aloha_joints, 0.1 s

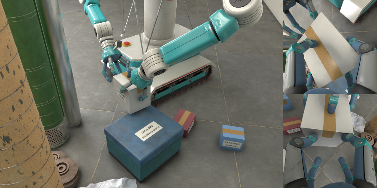R joints 51 4 -65 76 27 -33 114, 375 185 248, 16 74 -65, 78 -50 -38, 69, tips 0 -43 123, 42 0 124, 0 39 123, -39 0 123. L joints 30 71 -45 102 102 -42 6, 375 300 265, -3 -61 -79, -100 5 0, 93, tips 0 55 123, 44 0 123, 0 -52 123, -57 0 123. Torso joints 25. Camera 824 950 840, -47 -63 -61, -80 60 0
[0.516, 1.247, -0.784, 1.783, 1.779, -0.741, 0.104, 0.74, 0.000, 0.055, 0.123, 0.044, 0.000, 0.123, 0.000, -0.052, 0.123, -0.057, 0.000, 0.123, 0.886, 0.077, -1.140, 1.322, 0.464, -0.579, 1.997, 0.55, 0.000, -0.043, 0.123, 0.042, 0.000, 0.124, 0.000, 0.039, 0.123, -0.039, 0.000, 0.123, 0.025]

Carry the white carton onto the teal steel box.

[0.450, 1.283, -0.718, 1.715, 1.899, -0.786, -0.060, 0.62, 0.000, 0.038, 0.123, 0.024, -0.001, 0.120, -0.002, -0.024, 0.119, -0.028, -0.001, 0.122, 0.905, -0.038, -1.132, 1.181, 0.439, -0.552, 1.989, 0.35, 0.000, -0.029, 0.120, 0.022, 0.000, 0.119, 0.000, 0.022, 0.119, -0.022, 0.000, 0.119, 0.025]
